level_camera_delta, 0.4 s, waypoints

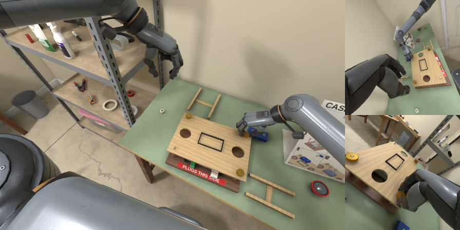R 311 566 327, 1 100 -2, -95 2 32, 15, tips 14 29 123, 25 63 124, 6 59 123, -13 41 59. L -26 296 381, 0 100 0, -100 0 0, 32, tips 17 -22 123, 26 -71 125, 6 -71 125, -13 -40 66. Base. Camera 1494, 0 80 60, 100 0 0

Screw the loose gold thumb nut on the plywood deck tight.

R501502500501591498485t506524491i499487496m500494497r500502498 L500500500500500500499t500501500i500500500m500500500r500500500 B500500500
